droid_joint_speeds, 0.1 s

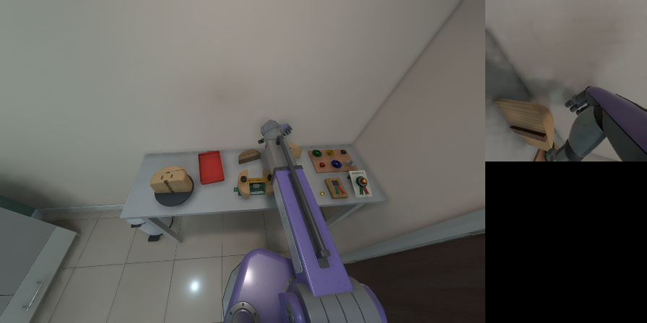R joints -26 89 123 -45 -60 10, 730 179 144, 16 -62 -77, 97 26 -1, 80, tips 15 0 122, 21 95 122, 4 95 123, -13 95 120, -28 95 102. Torso joints 616. Base. Camera 27 196 789, 58 20 -79, 33 -94 0

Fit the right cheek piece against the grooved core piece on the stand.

[0.02, -0.02, 0.005, 0.00, 0.03, 0.01, 0.14, 0.000, 0.000, 0.000, 0.000, 0.000, 0.000, 0.000, 0.000, 0.000, 0.000, 0.000, 0.000, 0.000, 0.000, 0.000, 0.000, 0.000, 0.000, 0.00]
